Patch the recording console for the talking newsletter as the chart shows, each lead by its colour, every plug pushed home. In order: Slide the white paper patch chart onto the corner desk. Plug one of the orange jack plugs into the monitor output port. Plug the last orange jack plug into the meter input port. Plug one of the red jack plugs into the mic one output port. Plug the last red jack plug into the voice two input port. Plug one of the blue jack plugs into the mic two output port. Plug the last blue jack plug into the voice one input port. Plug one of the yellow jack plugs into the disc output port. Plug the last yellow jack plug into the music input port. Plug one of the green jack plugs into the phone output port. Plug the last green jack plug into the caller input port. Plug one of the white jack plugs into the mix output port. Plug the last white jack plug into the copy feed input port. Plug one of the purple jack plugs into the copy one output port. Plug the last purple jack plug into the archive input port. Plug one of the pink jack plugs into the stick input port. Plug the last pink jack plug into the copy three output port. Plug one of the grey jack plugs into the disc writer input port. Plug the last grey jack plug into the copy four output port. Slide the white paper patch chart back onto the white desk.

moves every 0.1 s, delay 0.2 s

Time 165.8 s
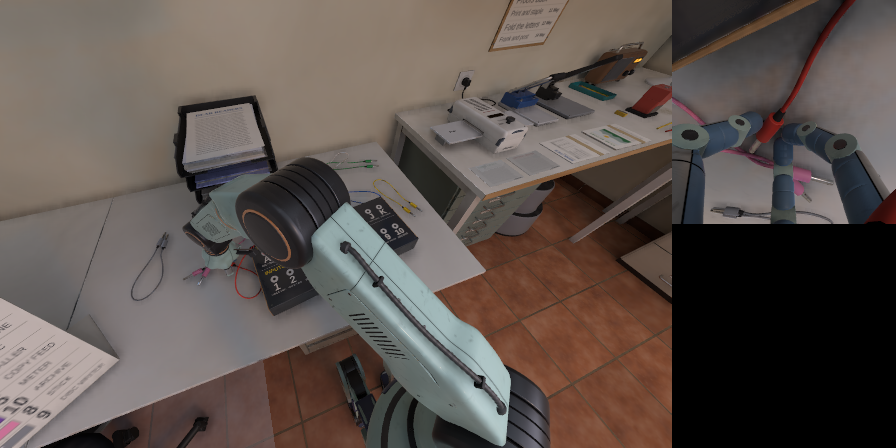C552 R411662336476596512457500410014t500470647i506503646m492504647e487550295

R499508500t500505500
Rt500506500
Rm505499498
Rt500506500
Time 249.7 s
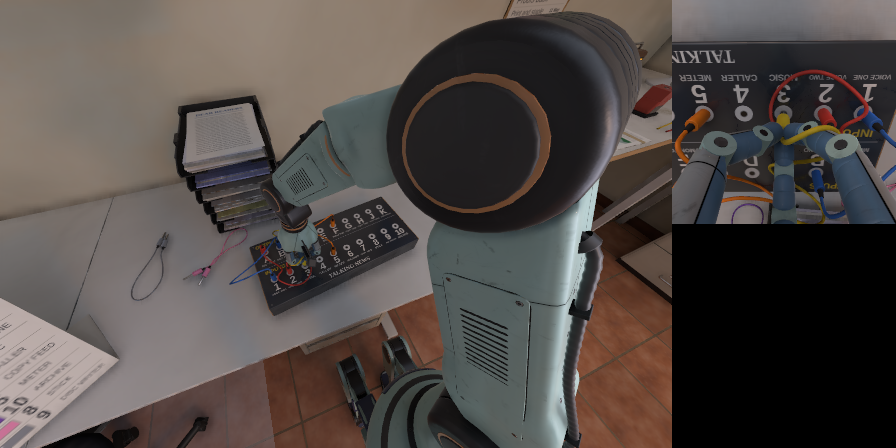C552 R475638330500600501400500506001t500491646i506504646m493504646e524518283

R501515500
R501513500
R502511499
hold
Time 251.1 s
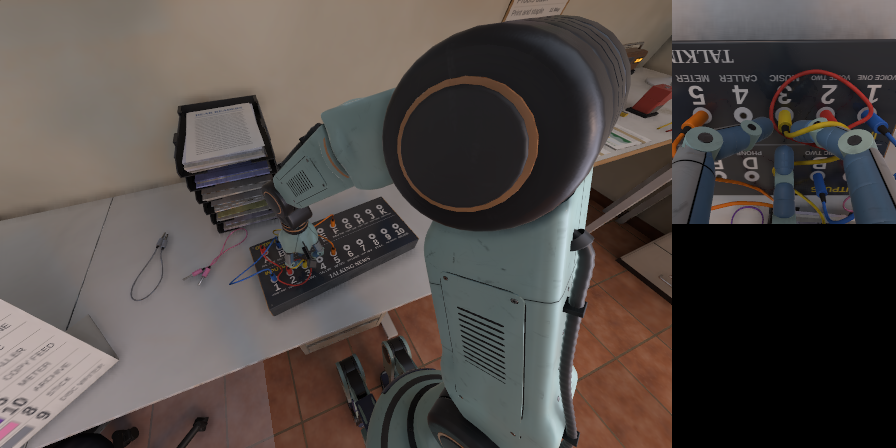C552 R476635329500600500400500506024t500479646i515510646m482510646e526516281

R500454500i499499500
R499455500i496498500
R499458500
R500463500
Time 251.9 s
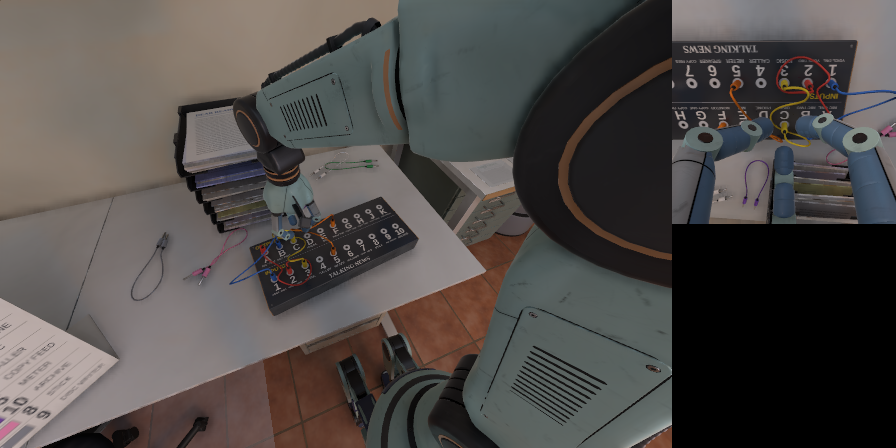C552 R476600329500600501400500506024t500481646i518510647m483510647e535510271

hold
hold
B500496500
B500490500
B500484500
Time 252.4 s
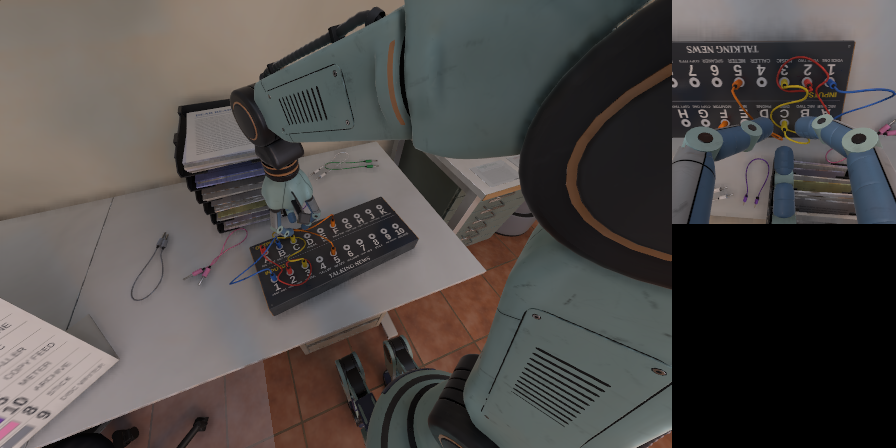C552 R476600329500600501400500506023t500481646i517510647m483510647e536510271

B500478500
B500473500
B500469500
B500467500
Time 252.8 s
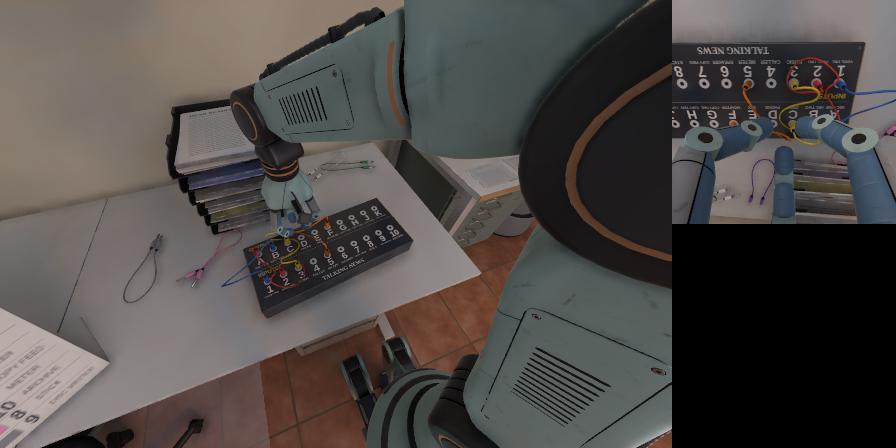C552 R476600329500600501400500506023t500481646i517510647m483510647e537510271

B500466500
B500467500
B500469500
R499500500 B500473500
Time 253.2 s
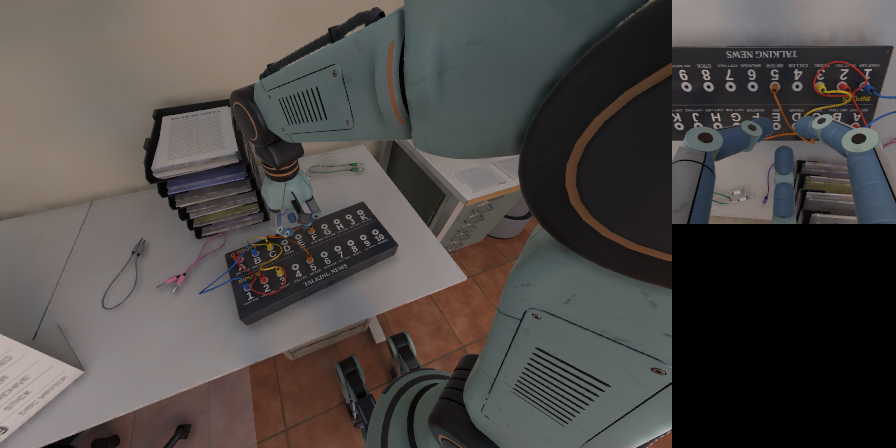C552 R476600329500600500400500506023t500481646i517510647m483510647e537510271

B500478500
B500483500
B500489500
hold
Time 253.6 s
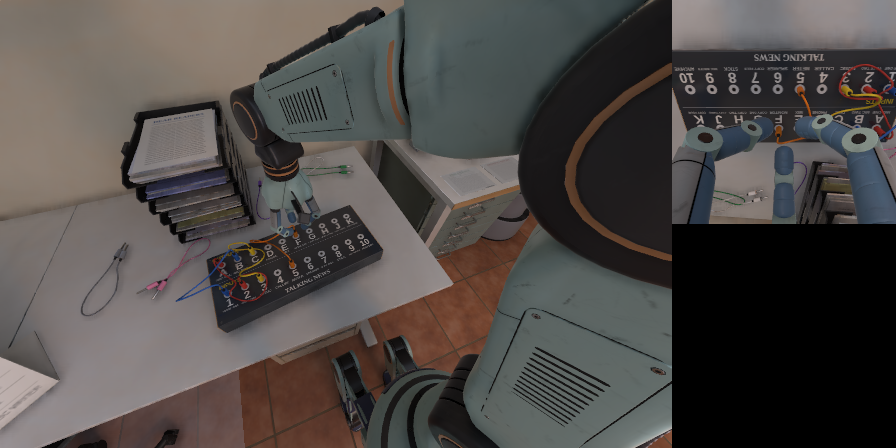C552 R476600329500600500400500506023t500481646i517510647m483510647e536510271

hold
hold
hold
hold
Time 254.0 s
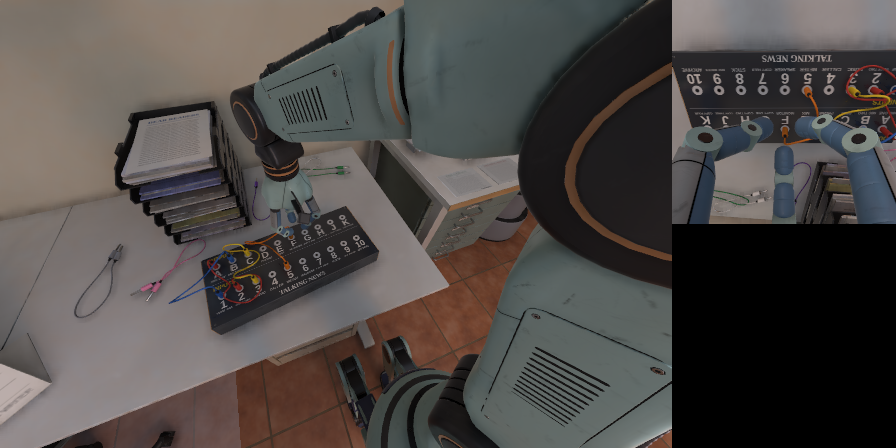C552 R476600329500600501400500506023t500481646i517510647m483510647e535510271

hold
hold
R501504515
R503509532500500501500
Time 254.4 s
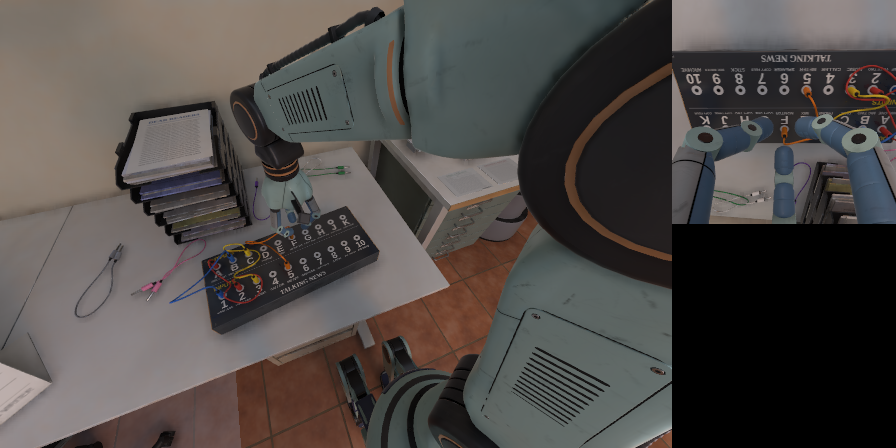C552 R476600329500600500400500506023t500481646i517510647m483510647e535510271

R504514547500498503500
R505517556501496506500
R505518560503496508500
R506518562504496509500
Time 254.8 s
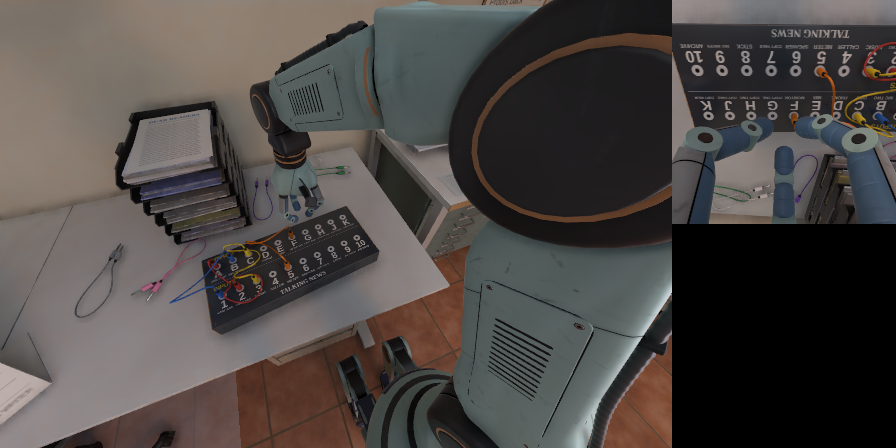C552 R477605348495600500400495503023t500481646i517510647m483510647e530515281

R506519563506495510500
R506519563508495510500
R505518562510496510500
R505519563511497509500
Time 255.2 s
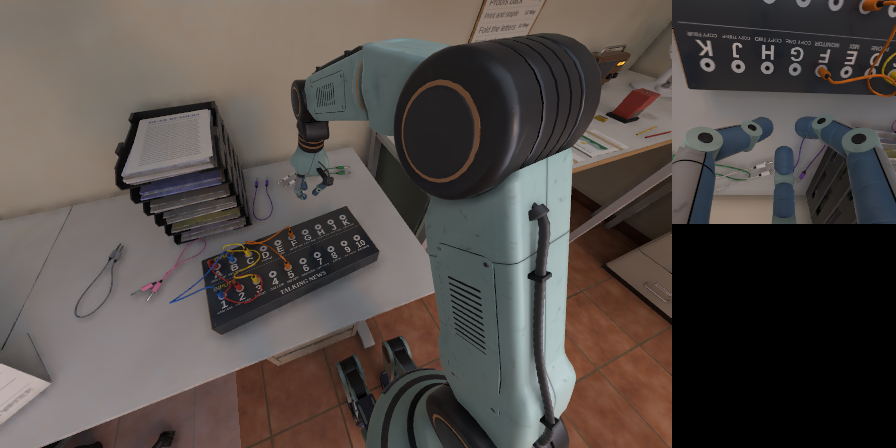C552 R480613375482598506402482495023t500481646i517510647m483510647e527525297

R506520563512498508500
R506521563513498507500
R505524561514499505500
R504529557514500503500
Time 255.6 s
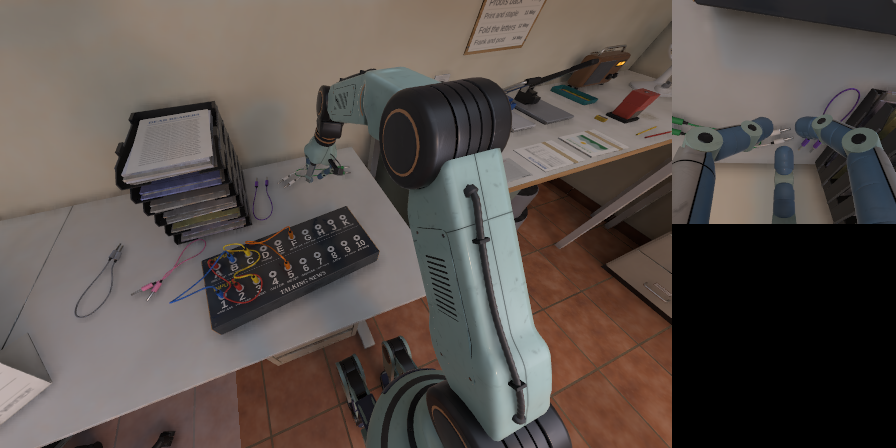C552 R482622403470593520405472487023t500481646i517510647m483510647e528537312

R503538551513500502500
R503544542511500502500
R502542526508501501500
R500535512506501500500
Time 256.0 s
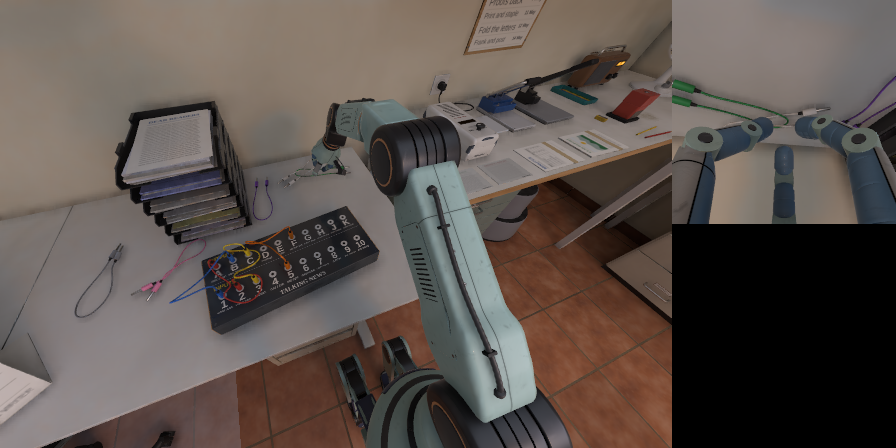C552 R484638426467587535406471482023t500481646i517510647m483510647e528555324

R495522511506500500500
R490508518508500501500
R486502528511499501500
R482503536514499501500
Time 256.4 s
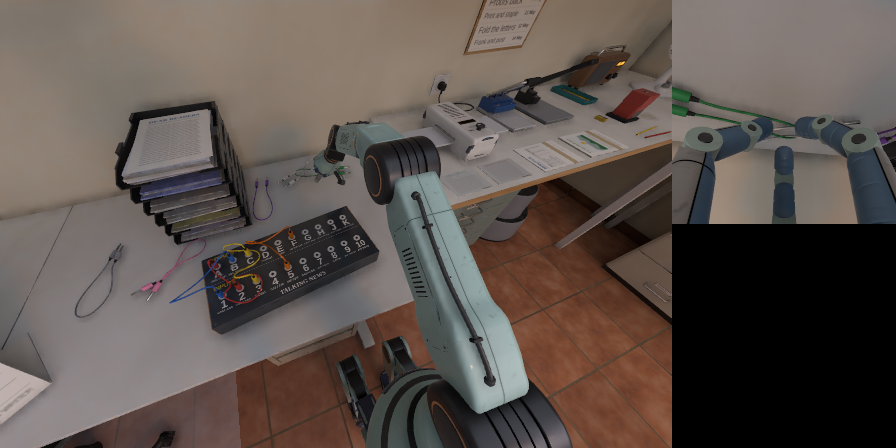C552 R482647432467584543406473480023t500481646i517510647m483510647e526562327

R481504540515499501500
R482503538515500501500
R489501523510500501500
R495500508
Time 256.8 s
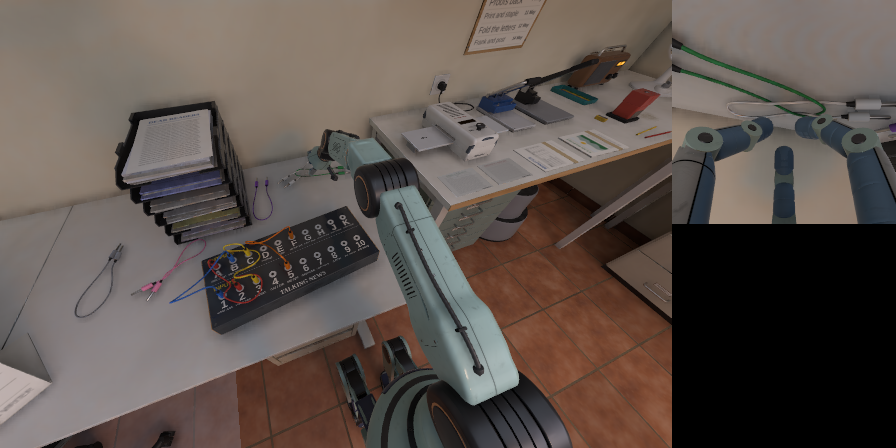C552 R475648449465573559406477473023t500481646i517510647m483510647e523579332

hold
hold
hold
hold
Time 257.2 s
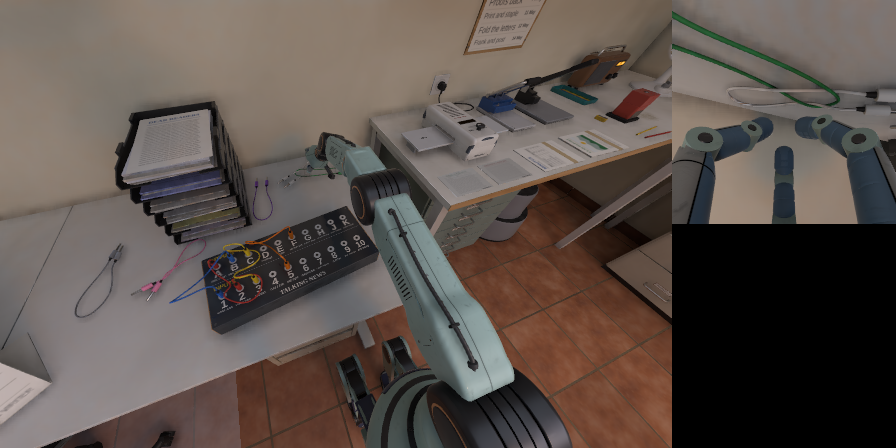C552 R474648451465571561407477472023t500481646i517510647m483510647e522582332

Rt500481500i491494500m510494499
Rt500472503
Rt500471503i491495500
Rt500470499
Rt500479497
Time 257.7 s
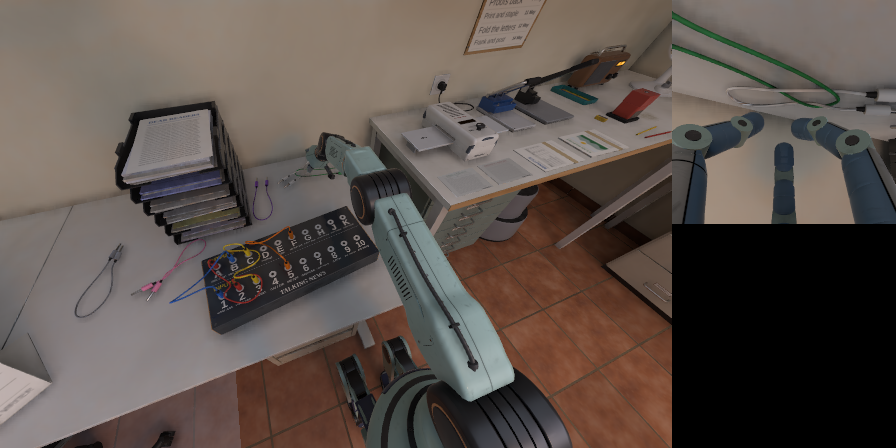C552 R474648451465571561407477472026t500460648i510506647m491505647e522582332

hold
Rt500495499
hold
hold
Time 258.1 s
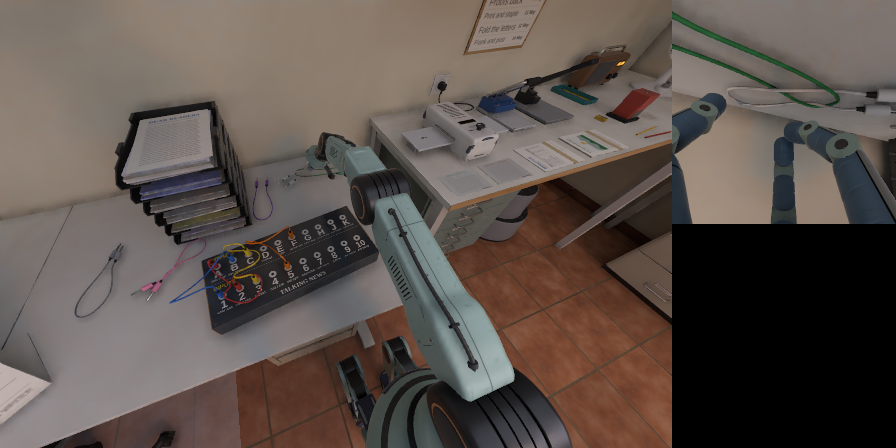C552 R474648451465571561407477472039t500436646i508504647m493504646e522582332

R500509501
R500519501
R501521500
R501518500
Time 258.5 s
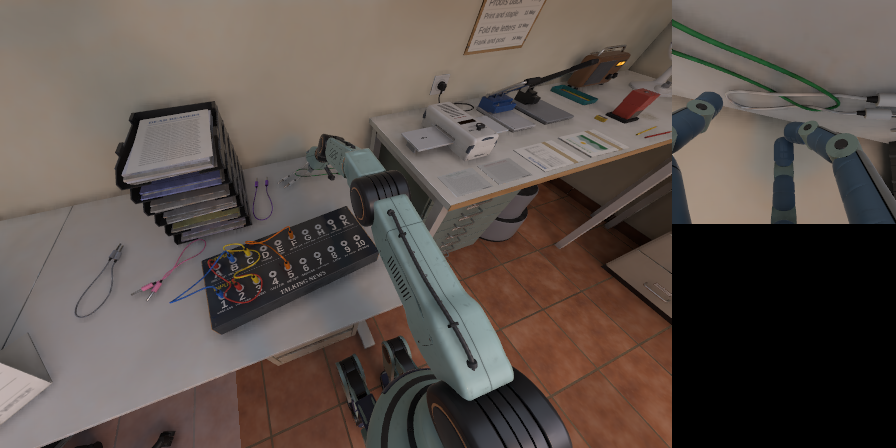C552 R474652451465571561407477472039t500435647i508504647m493504646e522585333

R500514500
R499509500
R500506500
R501503499499500500500
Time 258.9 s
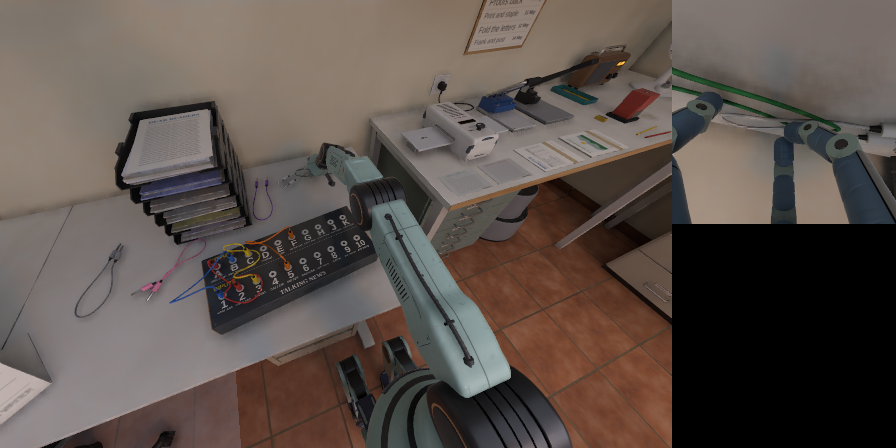C552 R474659451465571561407477472039t500435647i508504647m493504646e522589333

R504501492497500500500
R507500483494501500500t500496500
R510500479492501500500t500491500
R510500479492500500500t500490499
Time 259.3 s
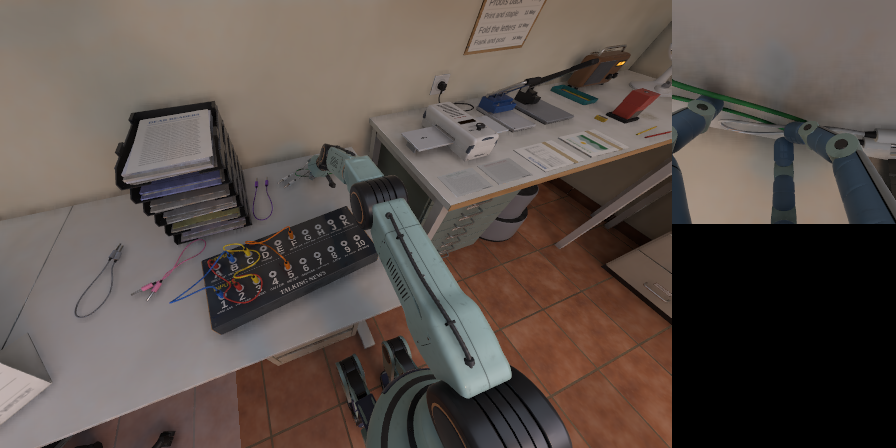C552 R475659447465573558406477474039t500435647i508504647m493504646e522583333

R510500480492500500500t500490499
R510501479491501500500t500492498
R510501479491501500500t500496499
R510502480492501500500t500502500
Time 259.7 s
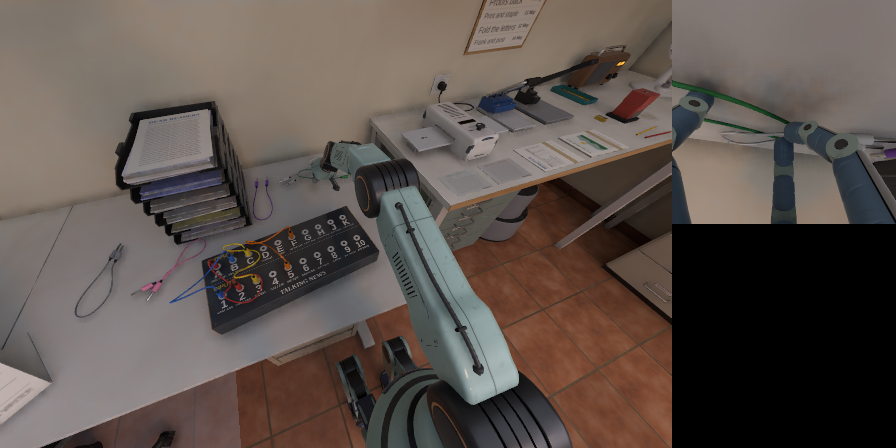C552 R479658438466579550406474477045t500425646i508504647m493504646e524573331

R510502480492501500500t500509501
R510501480491501500500t500514501
R510501480491501500500t500516501
R509500480492501500500
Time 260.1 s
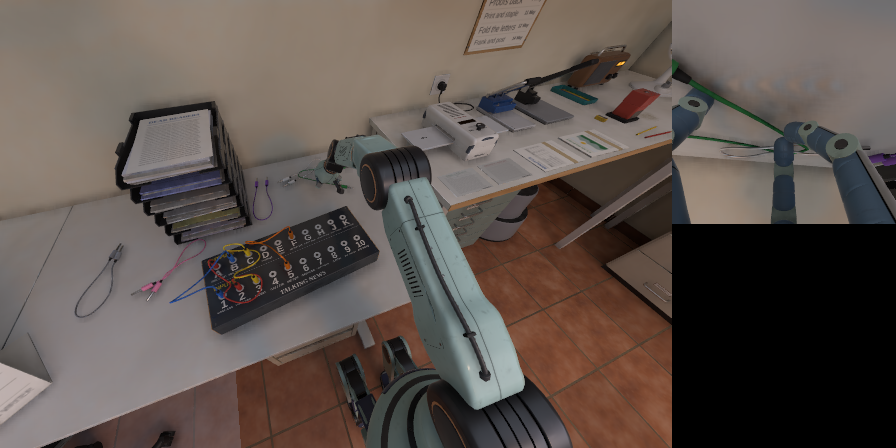C552 R484658429467585541406473480041t500432646i508504647m493504646e526565329

R509500480492501500500t500502501
R510499481492501500500t500493501
R510499481492500500500t500490500
R510500481492500500500t500483497
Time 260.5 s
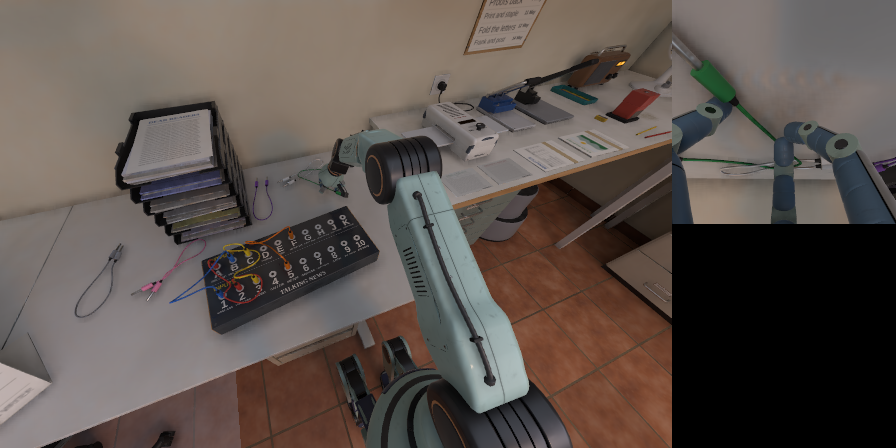C552 R488658420468589532405471485035t500441648i508504647m493504646e528560327

R510501480492501500500t500479495
R510501480492501500500t500479494
R509501481492500500500
R509500482492500500500t500499500
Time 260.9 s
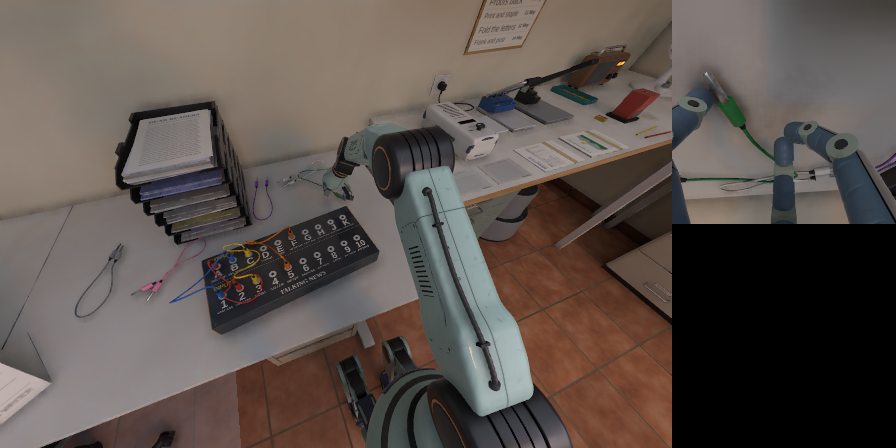C552 R492658412469592522405470489049t500420644i508504647m493504646e530555325

R506494489t500515505
R502486497t500531507
R500476500t500520503
R500469500499500500500t500507500
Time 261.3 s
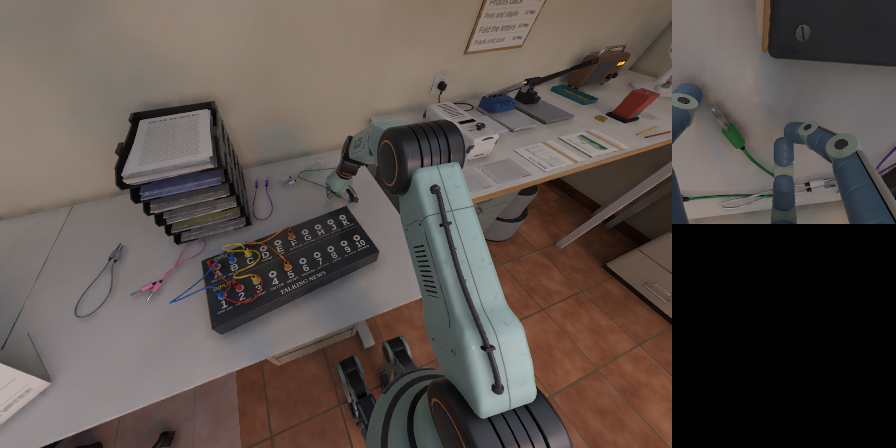C552 R495655406469594516405470491042t500430647i508504647m493504646e531551323

R500466500t500496498
R500470500t500495499
R500483500
hold
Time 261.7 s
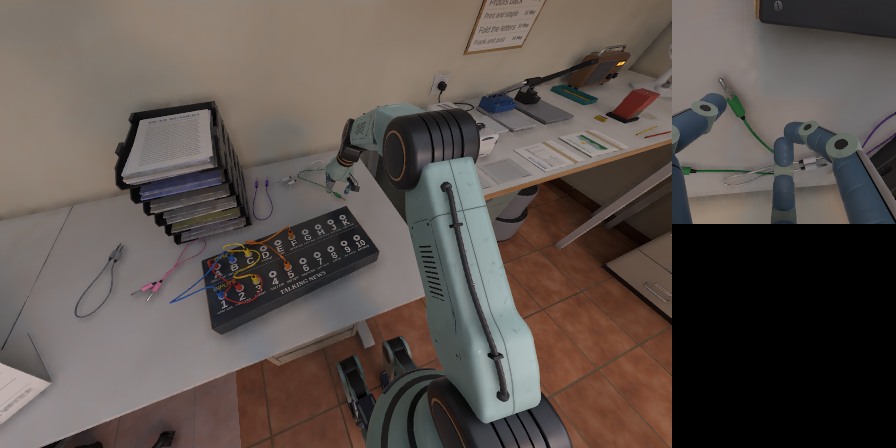C552 R495641406469594515405470491038t500436647i508504647m493504646e532546319

hold
hold
R508504505498506500500
R515508510496512501500
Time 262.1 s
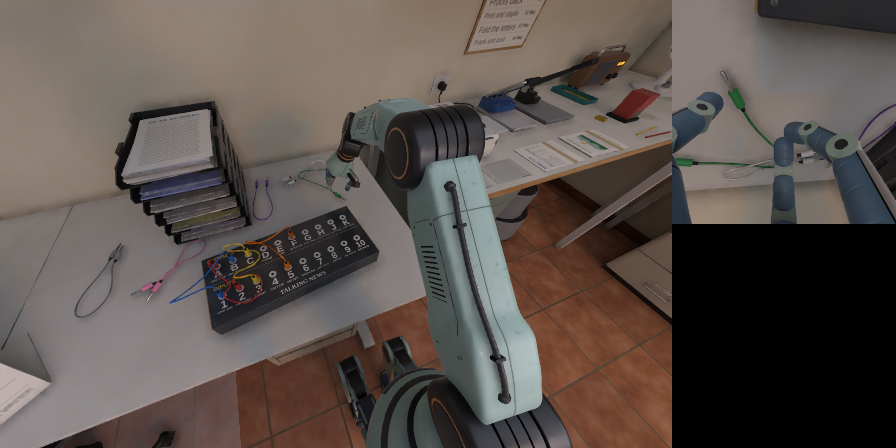C552 R495640406469594515405470491039t500435647i508504647m493504646e532545319

R513508508493520502500
R507505504490529502500
R504502503489533501500
R504502503489533501500
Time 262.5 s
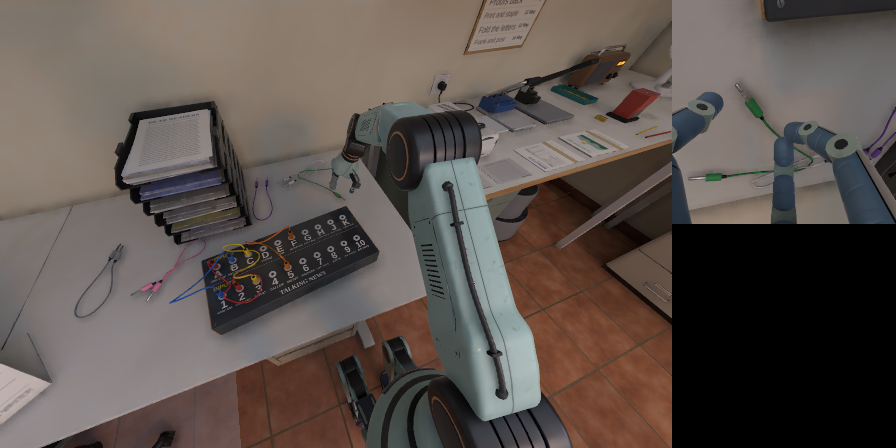C552 R500643409471595514408468523039t500435647i508504647m493504646e533548322

R504503502490533502500
R503502502490534502500
R503501502491534501500
R503502502491534501500
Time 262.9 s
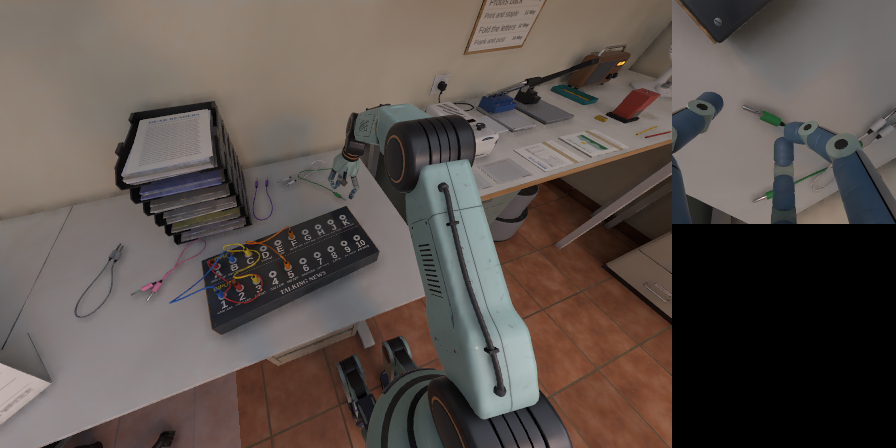C552 R502644410475596513433474569039t500435647i508504647m493504646e533551323

R503502502492533501500
R503502502492534500500
R503502502492535500500
R502502502493534501500
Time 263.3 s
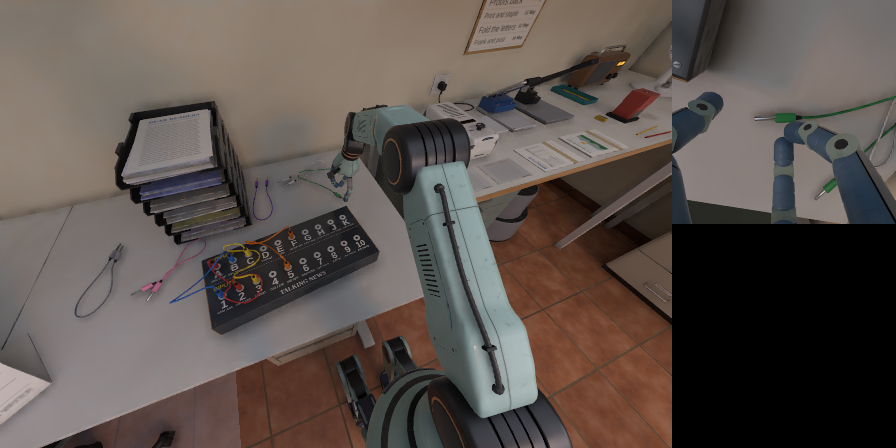C552 R503645411480597512478484596039t500435647i508504647m493504646e532553324

R503502502494533501500
R503502502494534500500
R503503503494535500500
R504503503495533500500
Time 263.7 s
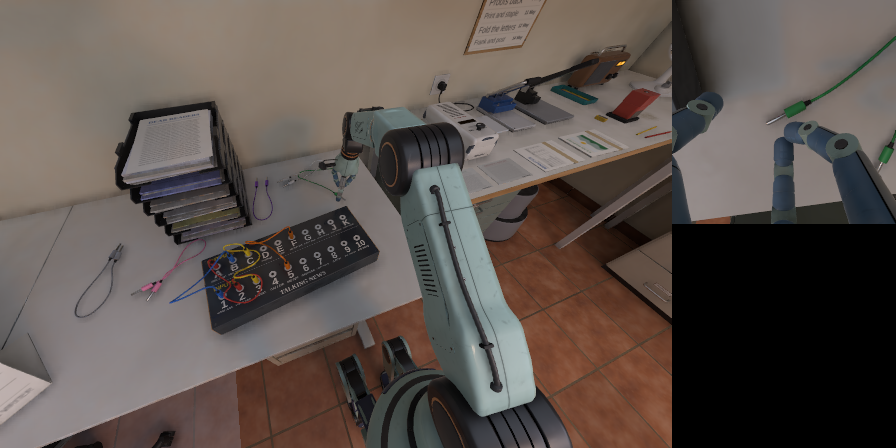C552 R505645412485598511529494596039t500435647i508504647m493504646e532555325

R507504504496529500500
R509506505497523500500
R507505504498513499500
hold
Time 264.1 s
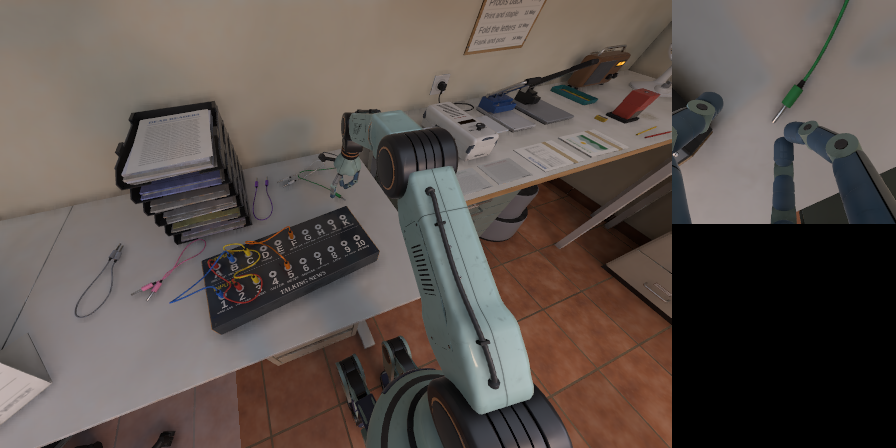C552 R508648414489599510567500574039t500435647i508504647m493504646e532558327

hold
hold
hold
Rt500525500
Rt500531500
